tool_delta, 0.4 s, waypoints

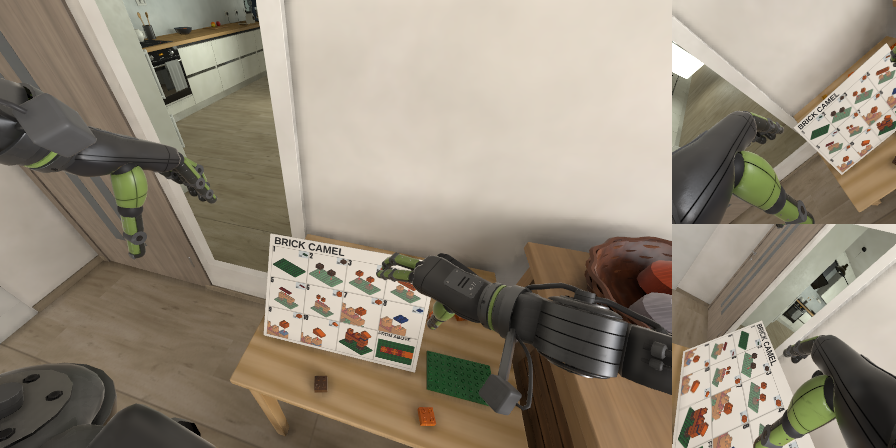R 124 399 258, -23 89 39, -66 -43 61, 96, tips 15 -12 123, 23 106 124, 6 106 125, -10 40 66, -21 39 60. L -213 232 269, 0 100 0, -38 0 -92, 96, tips 15 12 123, 21 -106 124, 4 -106 125, -13 -107 122, -28 -104 102. Base. Head 22 42. Camera 1446, 0 67 74, 100 0 0

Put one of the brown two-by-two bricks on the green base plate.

R501500499500500500500t500500500i499500500m500500500r500500500l500500500 L500501500500500500500 B529570548
